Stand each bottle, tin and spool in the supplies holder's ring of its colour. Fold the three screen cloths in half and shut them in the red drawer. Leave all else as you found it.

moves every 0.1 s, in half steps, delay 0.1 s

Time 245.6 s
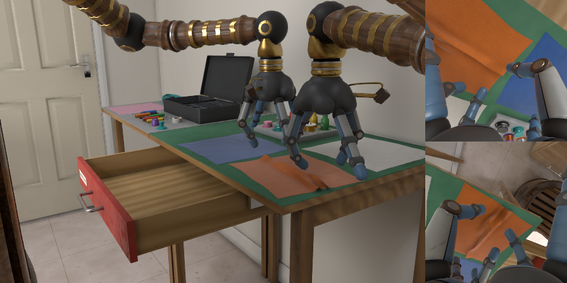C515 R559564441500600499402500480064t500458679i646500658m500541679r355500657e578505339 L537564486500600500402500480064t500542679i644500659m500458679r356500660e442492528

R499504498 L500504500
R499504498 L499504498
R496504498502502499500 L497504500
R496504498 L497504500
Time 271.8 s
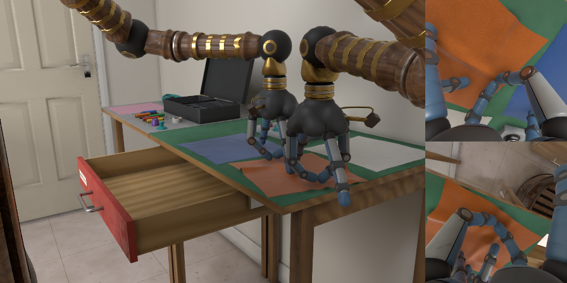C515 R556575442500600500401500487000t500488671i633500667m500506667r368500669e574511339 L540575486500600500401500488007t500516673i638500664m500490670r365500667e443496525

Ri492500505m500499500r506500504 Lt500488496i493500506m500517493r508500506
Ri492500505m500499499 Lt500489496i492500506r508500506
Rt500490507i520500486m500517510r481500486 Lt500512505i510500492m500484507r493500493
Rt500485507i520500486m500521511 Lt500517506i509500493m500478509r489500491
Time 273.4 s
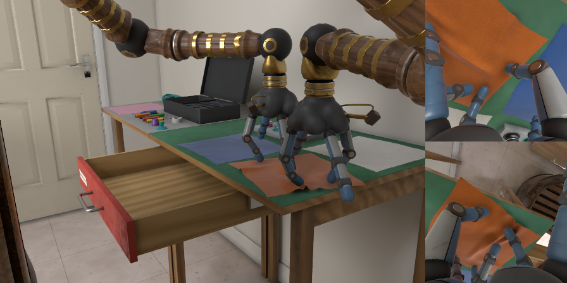C515 R556574442500600500401500487052t500466679i646500658m501538679r354500658e574511340 L540574486500600500401500488056t500538679i640500663m500462679r354500657e443496525

R499492498m499498500 L499492498t500493498i494500505r508500506
Rm500493499 Lt500502501i499500500m500498502r500500501
R499500498m500492499 Lt500503501i506500495m500496502r494500495
Rm500494499 L499502498t500503501i505500496m500496502
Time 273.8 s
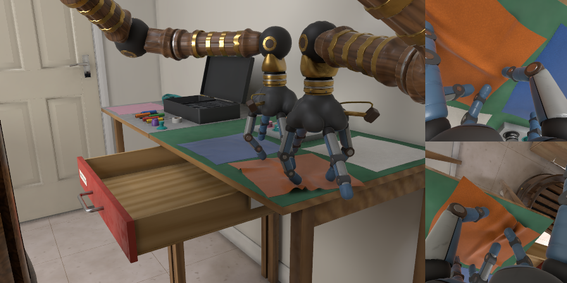C515 R556573442500600500401500487052t500467679i646500658m500539680r354500658e574510340 L540573486500600500401500488039t500530678i640500663m500471677r361500663e443495525

R499502498 Li509500492
Li505500496
hold
hold
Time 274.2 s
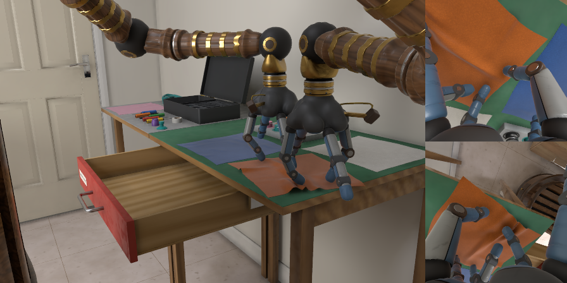C515 R556574442500600500401500487047t500467679i646500658m500533679r354500658e574510340 L540574486500600500401500488046t500533679i646500658m500468679r355500658e443496525

L499500498i501500499
R499500498 L499502498
R499502498 L499504498
R499504498
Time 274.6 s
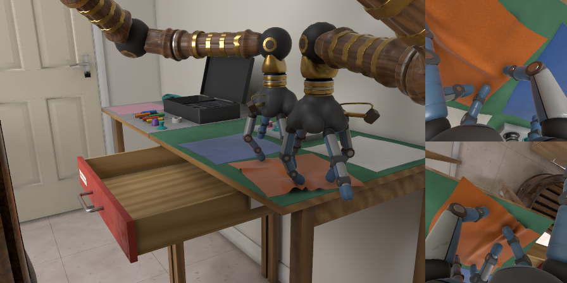C515 R556574442500600500401500487047t500467679i646500658m500533679r354500658e574510340 L540574486500600500401500488046t500533679i645500659m500468679r354500658e443496525

R497504500 L499502498
R497504500
R500504500
L499504498
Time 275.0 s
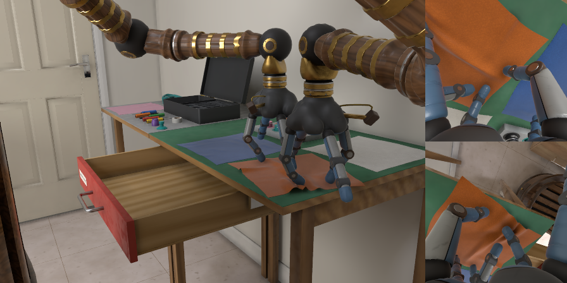C515 R555574442500600500401500487046t500467679i646500658m500533679r354500658e574511340 L540574486500600500401500488046t500533679i645500659m500468679r354500658e443496525

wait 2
L499502498t500500501
Lm500499500
hold
Rm499500500
hold
Rt500504500m499496500 Lt500496500i501500499m500504500
Rt500505500 Lt500495500m500505500
Rt500505500m500495500 Lt500499500m500505500
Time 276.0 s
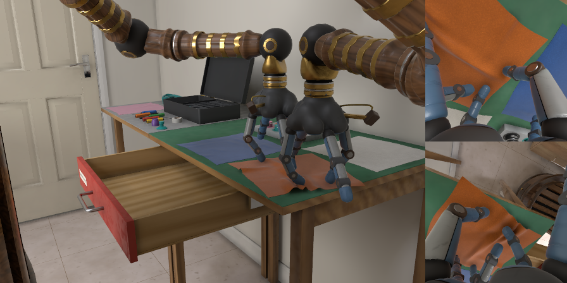C515 R556574442500600500401500487046t500467679i646500658m500533679r354500658e574511340 L540574486500600500401500488046t500532679i645500659m500467679r354500658e444496525

Rt500506500m499500500 Li502500498m500505500
R502502499t500506500m499501500 Lm500505500
Rt500506500 L500502500m500506500
R496504498t500503498i499500501m500494498r501500501 Lm500506499
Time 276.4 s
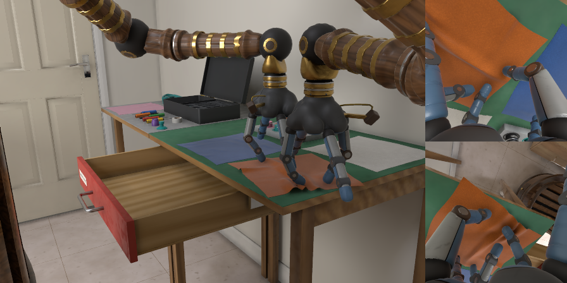C515 R556574442500600500401500487039t500474680i646500658m500532679r354500658e574511340 L540574486500600500401500488040t500532680i644500660m500473679r354500658e444496525

Rt500505496i493500506m500489496r507500506 Lm500506499
Rt500505497 Lt500497499m500503499
Ri492500506r508500506 Lt500494498i500500499m500506497r504500503
Ri492500506r508500506 L499502498t500494498i496500504m500506497r507500506
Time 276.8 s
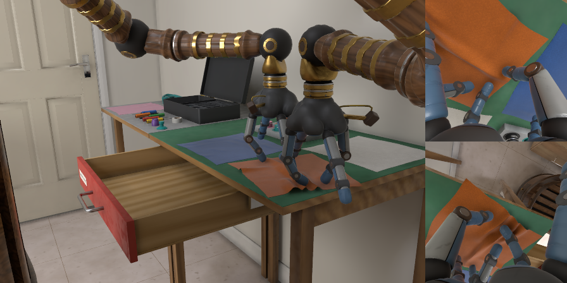C515 R555575442500600500401500487025t500479677i641500662m500524676r359500662e574511340 L540574486500600500401500488032t500530679i643500660m500478679r354500658e443496525

Rt500496502i499500500m500506503r501500501 Lt500495498i494500505r508500506
Rt500500502i510500492m500502503r490500492 L499498498i494500504m500503499r508500506
Rt500501502 Li495500504m500502499r508500506
Rt500502501m500498501r493500494 Lt500499500i494500504r508500505
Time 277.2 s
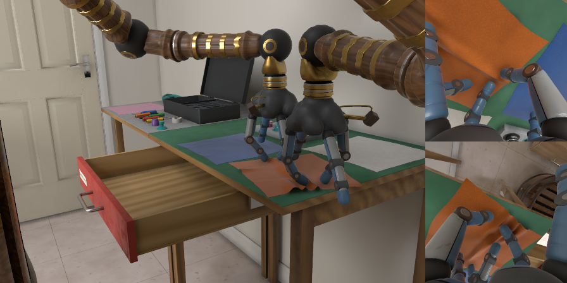C515 R555575442500600500401500487026t500479678i639500663m500525677r361500664e574511340 L540575486500600500401500488021t500524677i637500666m500484676r363500665e443496525

Rt500504501i502500498m500497501 Li494500504r508500505
Rt500505500m500496500 Lt500499500i497500502r508500505
Rt500505500m500495500 Li496500502m500501500r508500504
Rt500506500m500494500 Lt500500502i516500488m500498503r481500486
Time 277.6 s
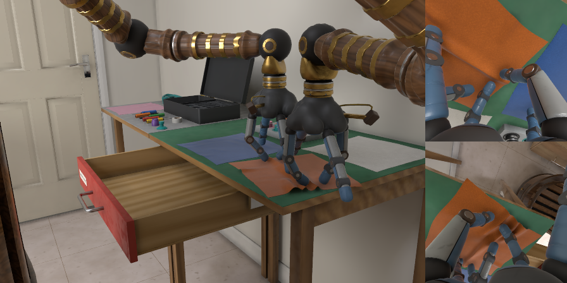C515 R555574442500600500401500487022t500482679i646500658m500524679r354500658e574511340 L540574486500600500401500488019t500524677i630500670m500485675r372500670e443496525

Rt500506500m500500499 Lt500499502
Rt500506499m500501499 Lt500498502m500500503r482500487
Rt500506499 Lt500496501m500503501
Rt500506500 Lt500495500m500504500
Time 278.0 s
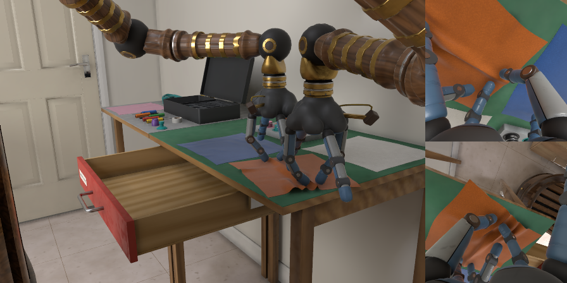C515 R556574442500600500401500487012t500490679i646500657m500521678r354500658e574511340 L540574486500600500401500488020t500523679i644500659m500483679r355500659e443496525

Lt500499500m500506500
Rt500503498m500498499 L500504500t500501499m500505500
Rt500506496i496500504m500492497r504500504 L500508500m500505500
Ri493500506m500491497r507500506 Lm500506500
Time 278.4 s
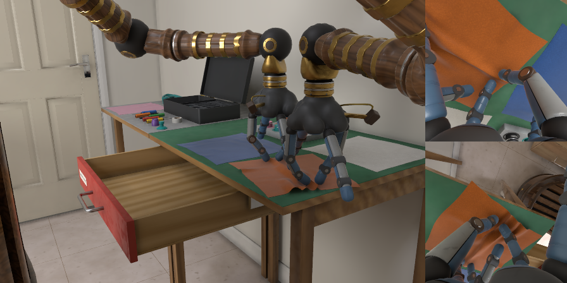C515 R556574442501600500401501487008t500494680i646500657m500522678r354500658e574511340 L540574486500600500401500488014t500521679i646500658m500488679r354500657e443496525

Ri492500506r508500506 L496508498t500496499i499500501m500504498r501500501
Ri492500506r508500506 Lt500493498i495500505m500507495r506500505
Rt500502499i492500506r508500506 Lt500493498i493500506m500507495r507500506
Ri492500505r508500505 Li491500507r508500506
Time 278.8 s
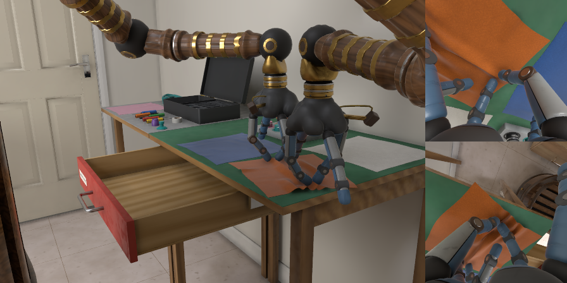C515 R556575442500600500401500487000t500497677i637500664m500517677r363500665e574511340 L540574486501600500401501488006t500518678i645500659m500493678r355500659e443496525

Ri492500505r508500505 Li493500505r508500506
Ri492500505r508500505 Li497500503r508500506
Ri493500504r508500505 Lr508500505
Ri493500504 Li502500499r508500505
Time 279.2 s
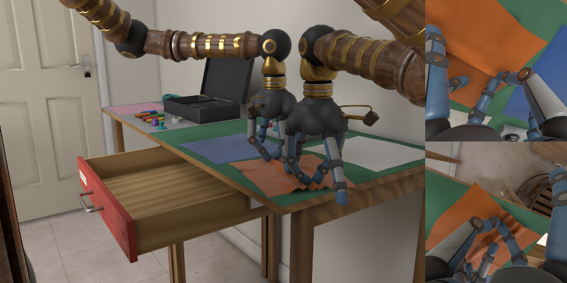C515 R555575442500600500401500487000t500497677i628500671m500516677r372500671e574511340 L539575486500600500401500488000t500515677i631500670m500497675r365500667e443496525

Li498500501r508500505
Li497500502r508500504
Rr501500500 Li497500502r506500503
Li497500502
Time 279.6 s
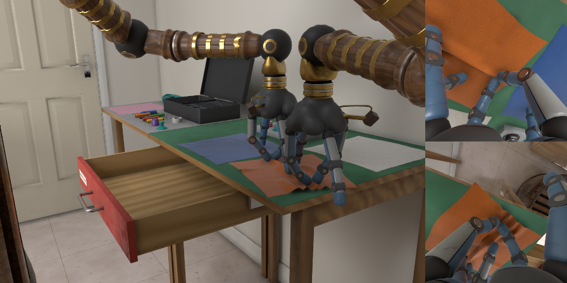C515 R555575442500600500401500487000t500497677i621500674m500517677r378500675e574511340 L539575486500600500401500488000t500515677i630500670m500497675r376500673e443496525

hold
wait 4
R499496498 L500498500
R499490498 L500494500
R499484498 L499488498
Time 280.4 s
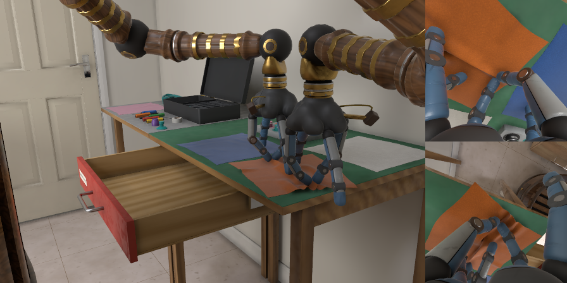C515 R555574442500600500401500487000t500497677i621500675m500516677r379500674e574511340 L540575486500600500401500488000t500515677i628500672m500497675r379500674e443496525

R497482500 L499482498
R497482500 L497480500
R499484498 L496482498
R500486497 L499486498t500501502i518500486m500495504r475500483
